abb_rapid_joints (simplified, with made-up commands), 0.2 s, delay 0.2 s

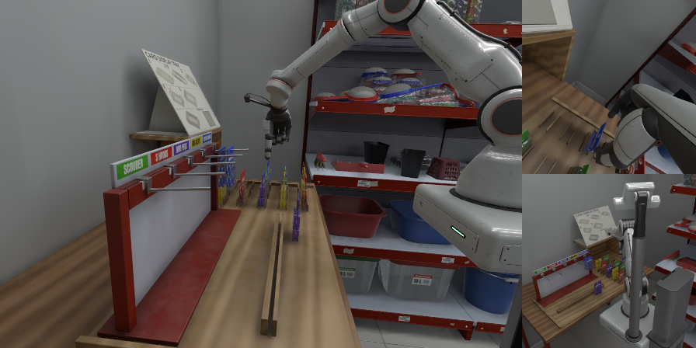R joints 37 39 83 -56 47 71, 599 -506 165, 6 1 -100, 1 -100 0, 48, tips 21 19 177, 21 114 178, 9 62 105, -14 57 93, -30 55 84. Torso joints 588. Base. Camera 518 644 356, 9 -97 -24, -99 -10 4
MoveAbsJ [36.8,39.1,82.6,-55.7,46.7,71.1], v10, fine, tool0;
g_MoveTo 47.8;
Set_thumb [21.4,18.7,176.9];
Set_index [21.2,114.1,178.1];
Set_middle [9.1,61.6,105.0];
Set_ring [-13.9,56.9,93.3];
Set_little [-30.5,55.5,84.3];
Set_torso [587.7];
Set_base [0.0,0.0,0.0];

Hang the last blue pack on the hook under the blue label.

MoveAbsJ [36.8,40.6,83.7,-57.0,44.2,74.0], v100, fine, tool0;
g_MoveTo 48.5;
Set_index [21.2,113.7,178.1];
Set_middle [9.2,61.6,104.8];
Set_ring [-13.9,57.1,92.8];
Set_little [-30.5,55.9,83.9];
Set_base [-0.1,-0.1,0.0];
